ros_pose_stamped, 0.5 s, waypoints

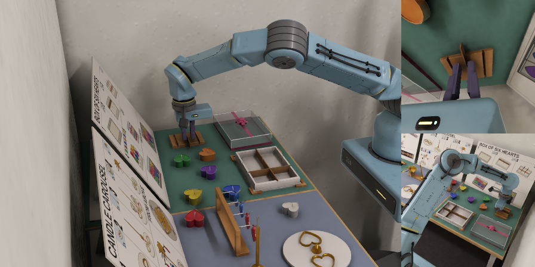R 636 -193 31, -1 -1 -100, 100 0 -1, 13. Camera 878 1160 745, -18 -87 -46, -97 23 -4
pose: {position: {x: 0.6358, y: -0.1930, z: 0.0314}, orientation: {x: -0.708, y: -0.706, z: 0.005, w: 0.001}}
gripper: {position: 0.0130}

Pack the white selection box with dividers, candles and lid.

pose: {position: {x: 0.6332, y: -0.1926, z: 0.0265}, orientation: {x: -0.707, y: -0.707, z: 0.005, w: 0.001}}
gripper: {position: 0.0000}
